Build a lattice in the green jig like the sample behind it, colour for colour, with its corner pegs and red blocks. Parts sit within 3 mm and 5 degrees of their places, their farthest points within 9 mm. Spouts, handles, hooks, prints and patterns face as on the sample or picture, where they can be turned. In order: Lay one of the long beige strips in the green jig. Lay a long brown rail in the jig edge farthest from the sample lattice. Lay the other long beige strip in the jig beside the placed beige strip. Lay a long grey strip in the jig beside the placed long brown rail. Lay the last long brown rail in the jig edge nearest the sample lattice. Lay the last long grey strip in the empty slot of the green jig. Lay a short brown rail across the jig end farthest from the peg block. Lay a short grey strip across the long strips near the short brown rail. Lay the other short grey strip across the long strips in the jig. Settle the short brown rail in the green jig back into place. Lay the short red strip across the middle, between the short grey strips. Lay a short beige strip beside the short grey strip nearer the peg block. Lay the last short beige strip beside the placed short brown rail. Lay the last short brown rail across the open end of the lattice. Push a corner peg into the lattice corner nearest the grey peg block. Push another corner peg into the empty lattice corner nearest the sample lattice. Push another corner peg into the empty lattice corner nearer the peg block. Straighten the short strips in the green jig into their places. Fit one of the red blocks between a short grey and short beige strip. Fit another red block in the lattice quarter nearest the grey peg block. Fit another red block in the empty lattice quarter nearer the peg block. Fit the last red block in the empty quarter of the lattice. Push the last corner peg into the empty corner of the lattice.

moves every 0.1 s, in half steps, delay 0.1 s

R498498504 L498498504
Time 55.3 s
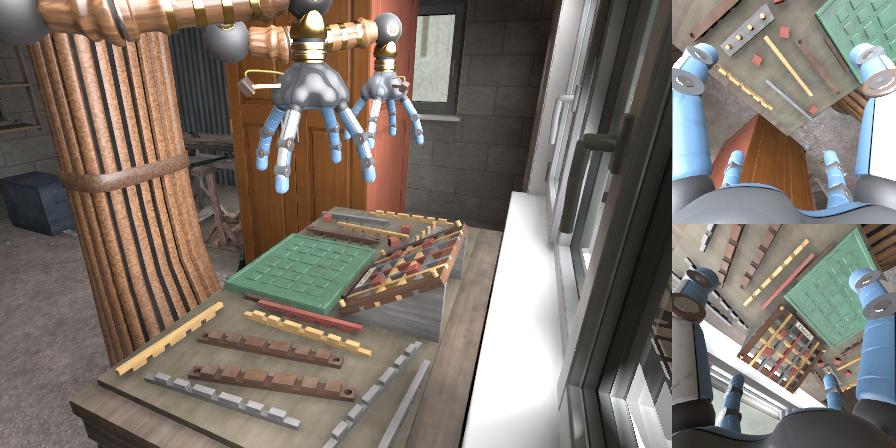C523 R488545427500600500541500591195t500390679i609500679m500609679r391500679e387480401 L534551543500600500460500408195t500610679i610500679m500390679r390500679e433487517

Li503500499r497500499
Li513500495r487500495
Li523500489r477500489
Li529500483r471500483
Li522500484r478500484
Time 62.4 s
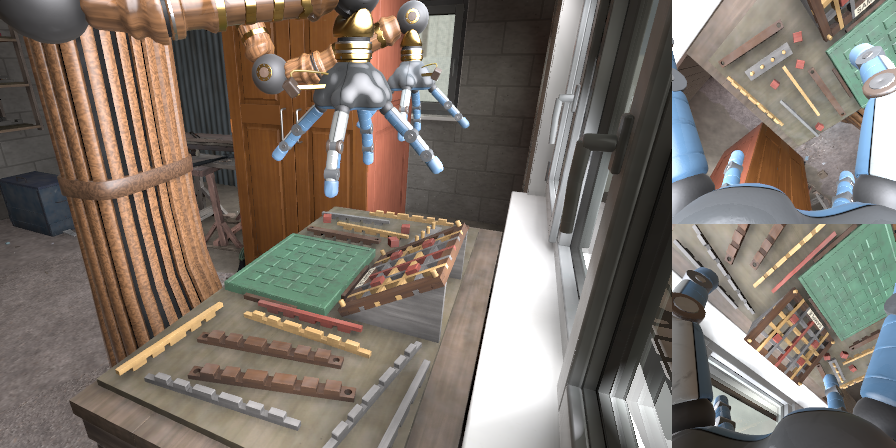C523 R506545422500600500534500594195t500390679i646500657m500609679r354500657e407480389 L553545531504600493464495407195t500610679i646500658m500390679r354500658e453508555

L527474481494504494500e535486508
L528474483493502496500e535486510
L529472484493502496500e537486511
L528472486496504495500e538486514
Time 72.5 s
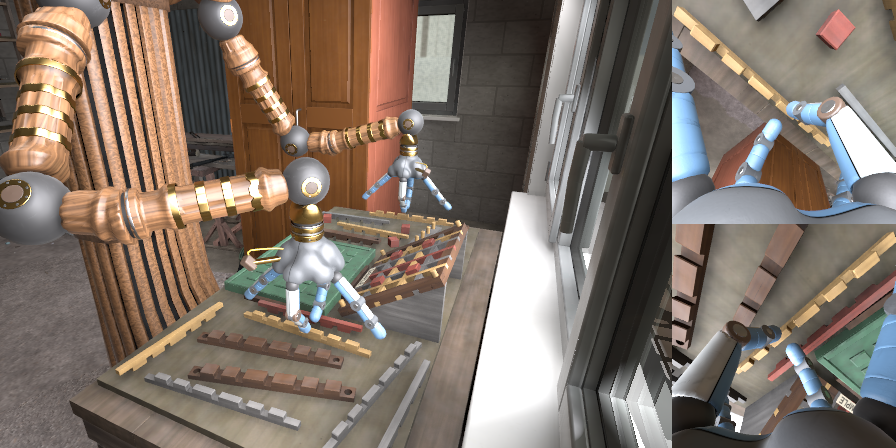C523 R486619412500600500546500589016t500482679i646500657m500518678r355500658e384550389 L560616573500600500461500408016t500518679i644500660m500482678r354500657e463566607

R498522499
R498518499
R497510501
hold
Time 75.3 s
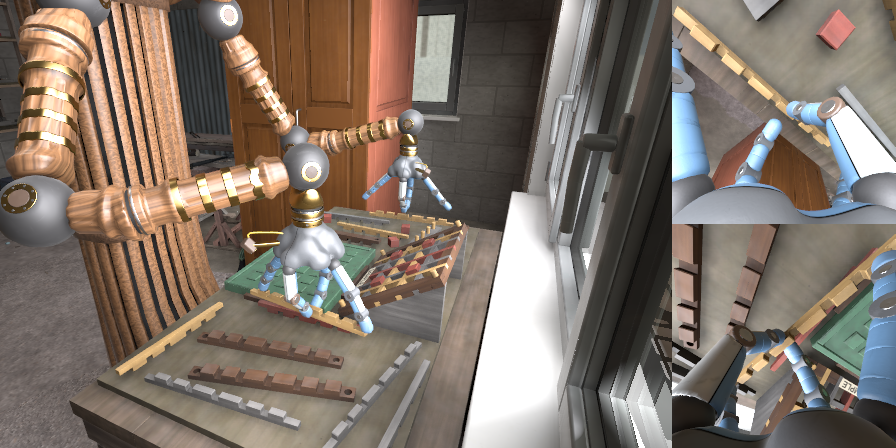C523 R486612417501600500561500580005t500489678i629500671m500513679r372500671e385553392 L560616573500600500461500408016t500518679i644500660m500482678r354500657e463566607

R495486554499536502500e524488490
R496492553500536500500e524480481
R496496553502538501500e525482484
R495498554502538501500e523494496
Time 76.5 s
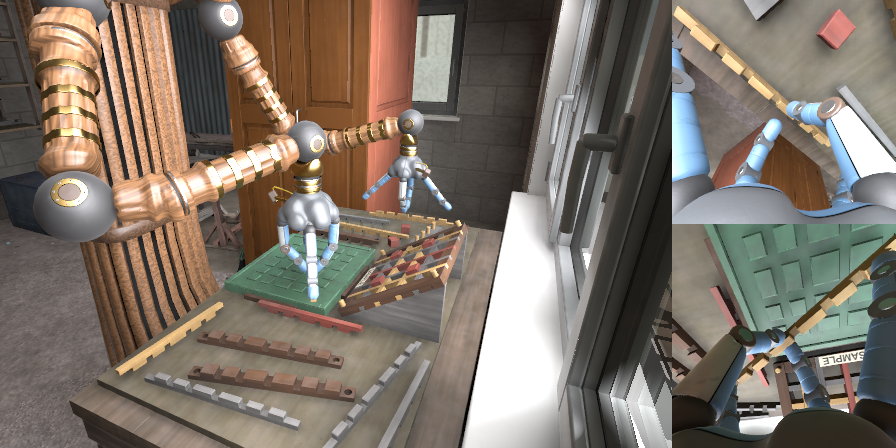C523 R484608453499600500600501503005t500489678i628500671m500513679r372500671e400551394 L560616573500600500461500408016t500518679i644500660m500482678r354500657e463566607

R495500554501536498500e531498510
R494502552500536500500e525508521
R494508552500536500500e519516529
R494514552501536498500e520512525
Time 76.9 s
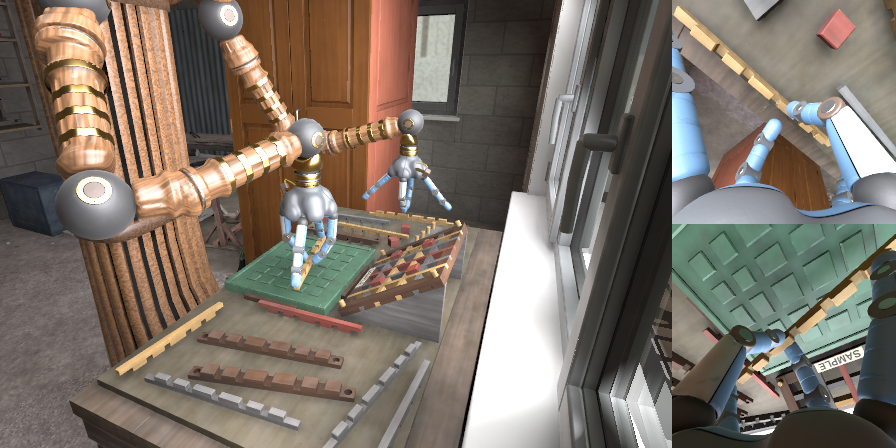C523 R483609465499600500597501475005t500489678i628500671m500513679r372500671e405553399 L560616573500600500461500408016t500518679i644500660m500482678r354500657e463566607

R496520541501528498500e517508519
R495526525501516498500e505510516
R495522513500508500500e499510513
R498510504e501504507
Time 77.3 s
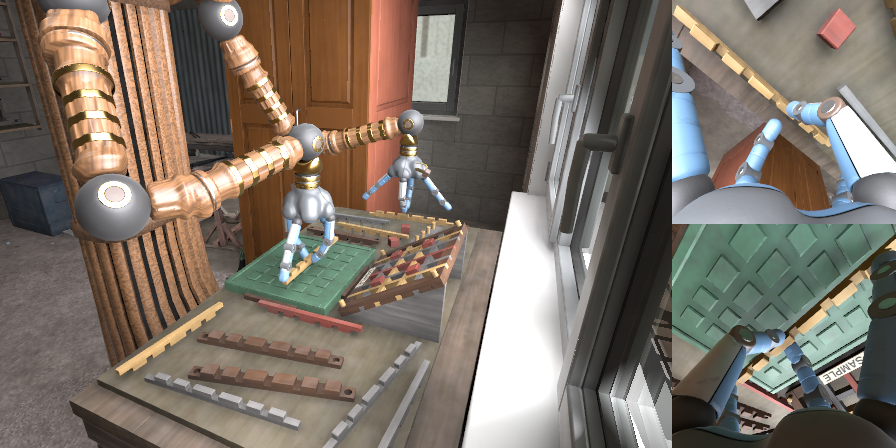C523 R482614473500600500591500458005t500489678i628500671m500513679r372500671e407555402 L560617573500600500461500408016t500518679i644500660m500482678r354500657e463566607

Re502500501
hold
hold
L498498499
R498498499503500499500
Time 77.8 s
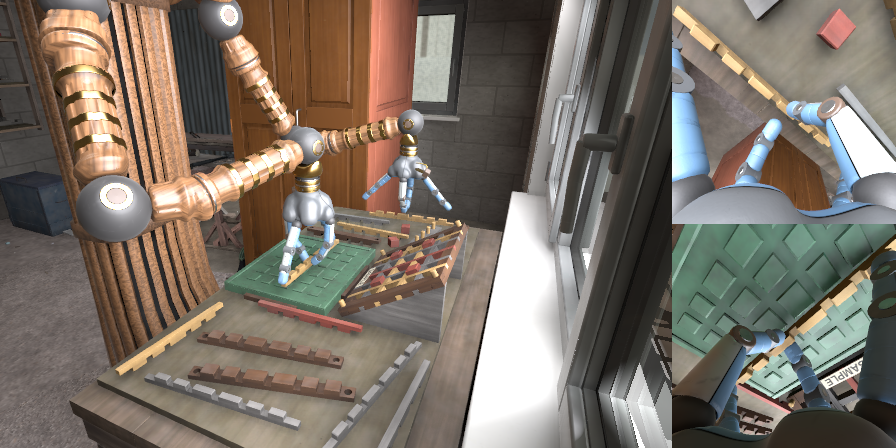C523 R482615473500600500590500457005t500489678i628500671m500513679r372500671e407555403 L560617573500600500461500408016t500518679i644500660m500482678r354500657e463566607

R496498498506502497500
R497500496507502495500
R497504496
R496508498
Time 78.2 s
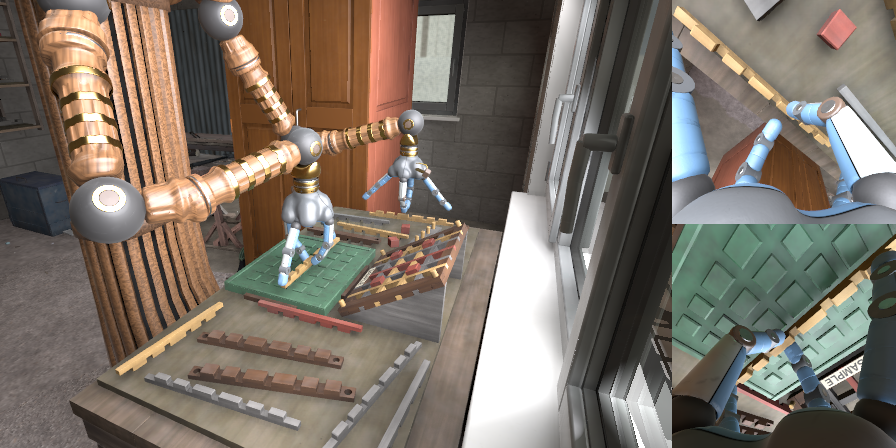C523 R483615473502600503590500456005t500489678i628500671m500513679r372500671e404556402 L560617573500600500461500408016t500518679i644500660m500482678r354500657e463566607

R498512499
R498512499
R498510499
R498508499
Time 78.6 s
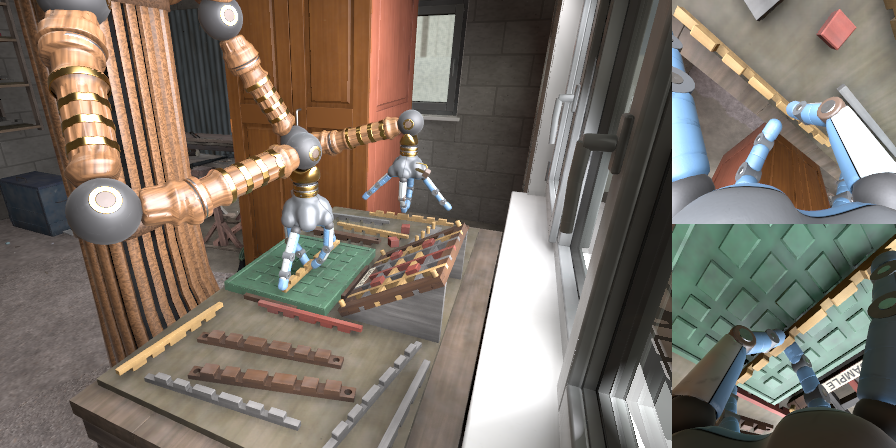C523 R483617473502600504590500456005t500489678i628500671m500513679r372500671e403556402 L560617573500600500461500408016t500518679i644500660m500482678r354500657e463566607

R497506501
Rm500463472
hold
hold
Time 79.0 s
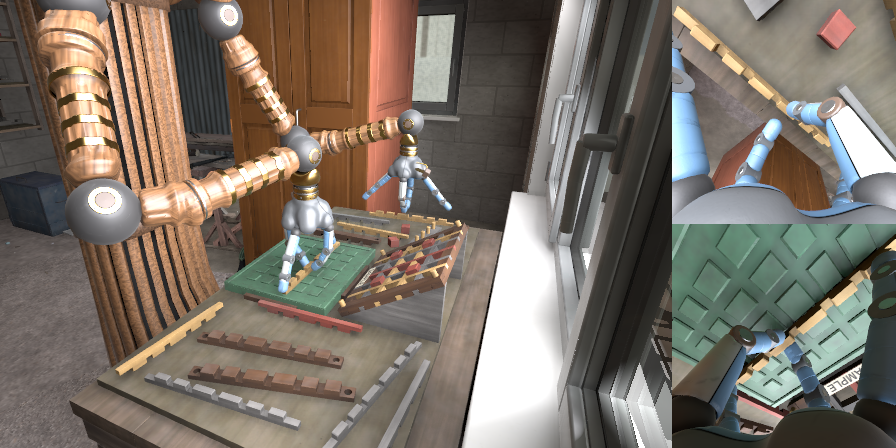C523 R483618473502600504590500456005t500488678i628500671m500513679r372500671e403557402 L560617573500600500461500408016t500518679i644500660m500482678r354500657e463566607

Rt500512493i497500502m500480488r503500502
Rt500501500i500501500m500500501r500501500
Rt500499500i500501500m500501500r500501500
R498502499t500499499i499500500m500502500r501500500
Rt500499499m500502499
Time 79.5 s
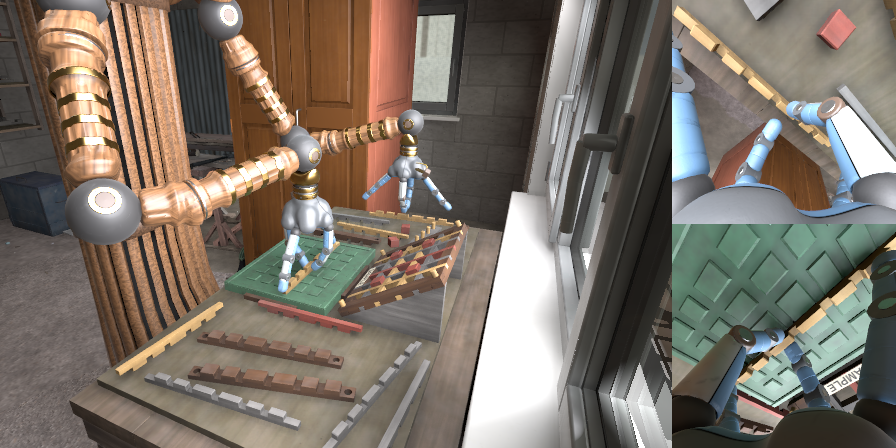C523 R482618473502600504590500456008t500486679i629500671m500514679r372500671e403557402 L560617573500600500461500408016t500518679i644500660m500482678r354500657e463566607

Rt500498499m500503500
Ri499500501m500503500
Rt500498500m500503501r501500501
R498492499m500503501
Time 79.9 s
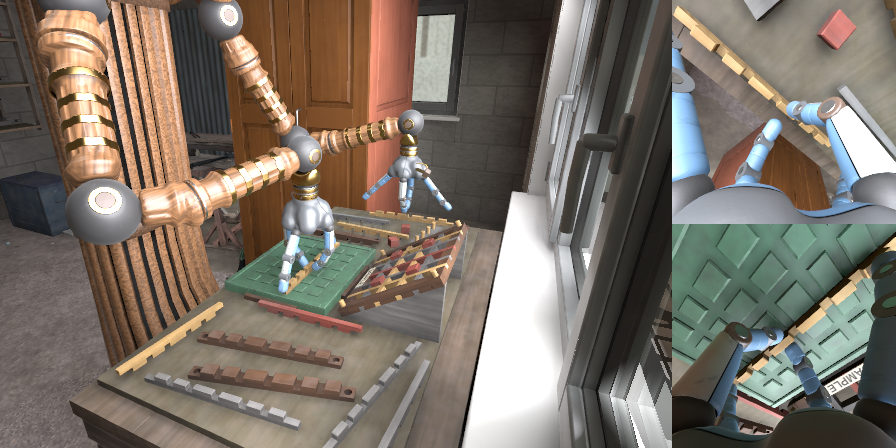C523 R483619473502600504590500456012t500484678i628500671m500516678r372500671e403557402 L560617573500600500461500408016t500518679i644500660m500482678r354500657e463566607

R498476499i500500501m500503501
R495466493500502500500i504500497m500501500r496500498
R491466484500508500500i511500492r488500492
R488474468500518500500t500499501i511500492r487500490e483496486
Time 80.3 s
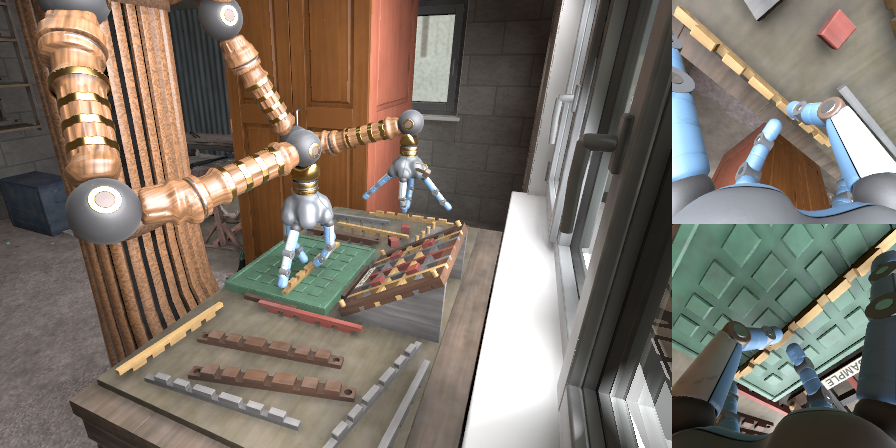C523 R482614472502600504590500456015t500483678i629500671m500518679r372500671e403556402 L560617573500600500461500408016t500518679i644500660m500482678r354500657e463566607

R483482452500526500500i512500491r490500492
R480490441499532502500i508500493r492500493
R478494440499536502500i505500495r494500495
R477498442499536502500i503500497
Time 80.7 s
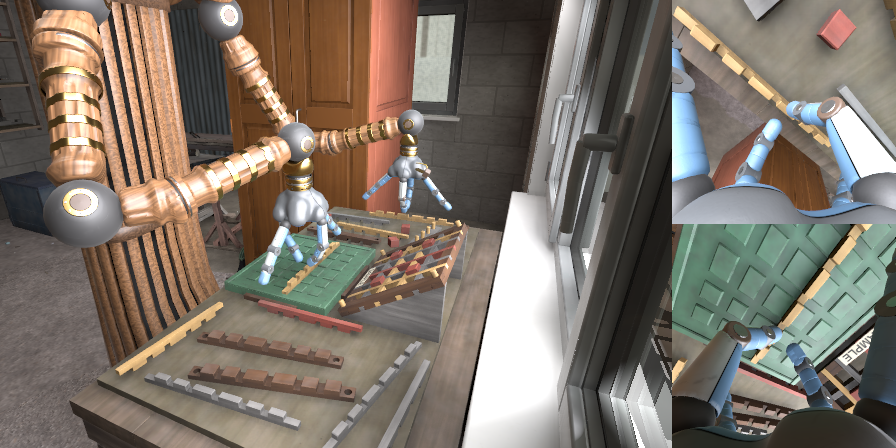C523 R479610463503600503580500440016t500482679i643500660m500518679r358500661e395556399 L560617573500600500461500408016t500518679i644500660m500482678r354500657e463566607

R479498443499534502500i503500497
R480500441497534501500i503500497r499500499
R480500441497534501500i503500497e463496489
R480500441499534502500i503500497e472476468
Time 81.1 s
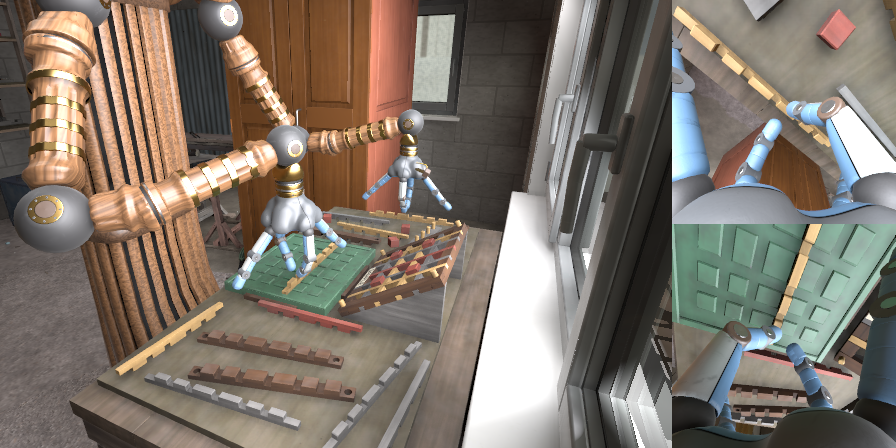C523 R475610450503600502561500421016t500482679i640500663m500518679r355500658e384558398 L560616573500600500461500408016t500518679i644500660m500482678r354500657e463566607

R480498441499534502500i503500497e473476471
R480498441499534502500i503500497e467492489
R479500443499534502500i504500497e465504501
R479498443499534502500e465506506
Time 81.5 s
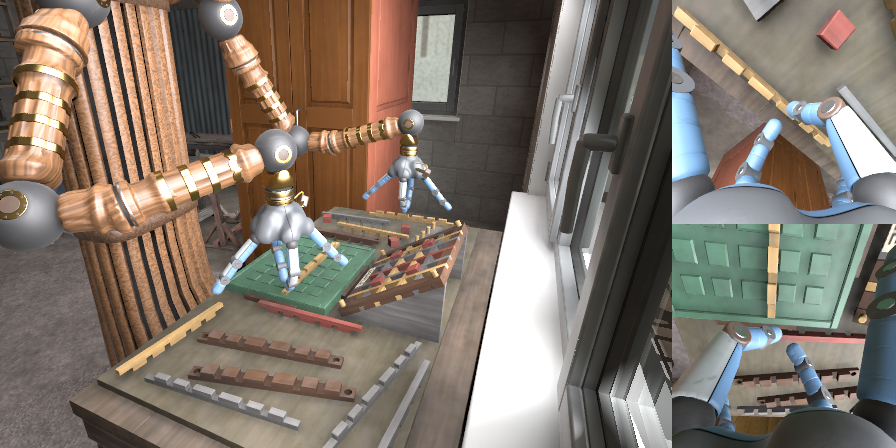C523 R471610436502600501538500408016t500482679i638500665m500518679r354500657e376555394 L560617573500600500461500408016t500518679i644500660m500482678r354500657e463566607

R479498443499534502500e468500500
R480500441499536502500i505500496e473480478
R480500441499536502500i505500496e476478478
R478500440499534502500e473492492
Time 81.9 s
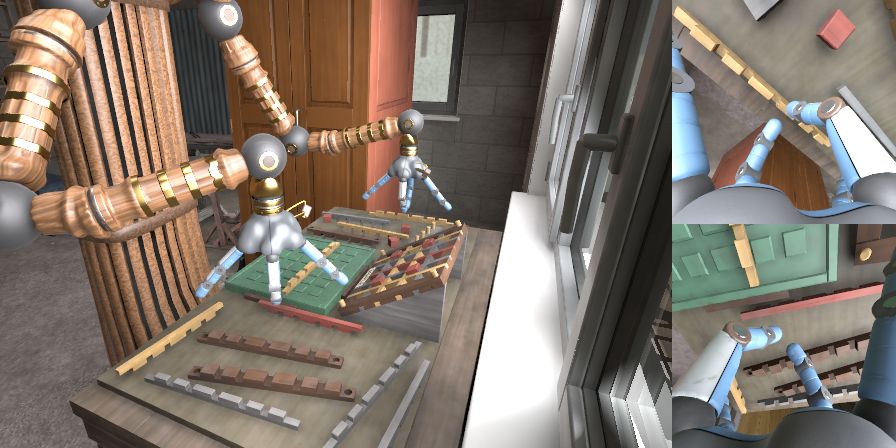C523 R467610424501600501512500401016t500482679i642500661m500518679r354500657e368554393 L560616573500600500461500408016t500518679i644500660m500482678r354500657e463566607

R479502443500534500500i502500498e475484484
R481506444499532502500i502500498e478478478
R481512444499532502500e479488493
R485520457500524500500i503500497
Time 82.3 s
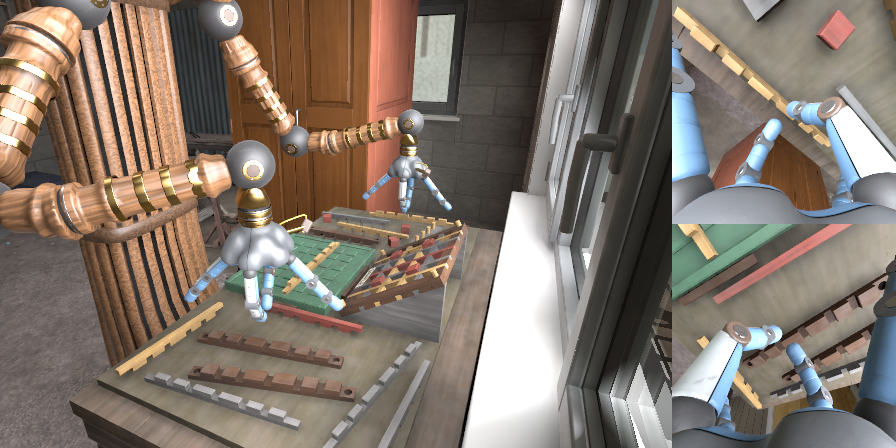C523 R463611409500600500483500401016t500482679i644500660m500518679r354500657e360550389 L560616573500600500461500408016t500518679i644500660m500482678r354500657e463566607

R490526476500514500500
R494522490
R496510498
Ri504500496
